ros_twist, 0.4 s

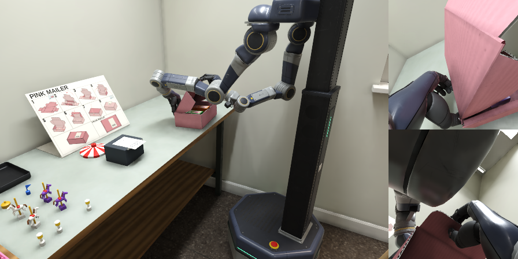R 428 141 1011, 96 27 -9, 9 2 100, 0, tips 14 43 122, 24 57 125, 6 56 126, -10 43 56, -22 42 51. L 544 202 849, -16 -5 -99, -36 93 1, 51, tips 12 -14 124, 19 -80 125, 4 -80 125, -12 -81 122, -27 -83 109. Base. Camera -376 1157 1324, 59 -70 -41, -77 -64 -2

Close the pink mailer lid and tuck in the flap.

right_twist: {linear: {x: 0.068, y: 0.020, z: -0.032}, angular: {x: 0.13, y: -0.47, z: 0.01}}
right_gripper: {position: 0.000}
right_thumb: {thumb_x: 0.000, thumb_y: 0.000, thumb_z: 0.000}
right_index: {index_x: 0.000, index_y: 0.000, index_z: 0.000}
right_middle: {middle_x: 0.000, middle_y: 0.000, middle_z: 0.000}
right_ring: {ring_x: 0.000, ring_y: 0.000, ring_z: 0.000}
right_little: {little_x: 0.000, little_y: 0.000, little_z: 0.000}
left_twist: {linear: {x: 0.001, y: 0.000, z: -0.001}, angular: {x: 0.00, y: 0.00, z: 0.00}}
left_gripper: {position: 0.052}
left_thumb: {thumb_x: 0.005, thumb_y: 0.001, thumb_z: 0.002}
left_index: {index_x: 0.004, index_y: 0.001, index_z: 0.000}
left_middle: {middle_x: 0.000, middle_y: 0.000, middle_z: 0.000}
left_ring: {ring_x: 0.000, ring_y: 0.000, ring_z: 0.000}
left_little: {little_x: 0.000, little_y: 0.000, little_z: 0.000}
cmd_vel: {linear: {x: 0.000, y: 0.000}, angular: {z: 0.000}}
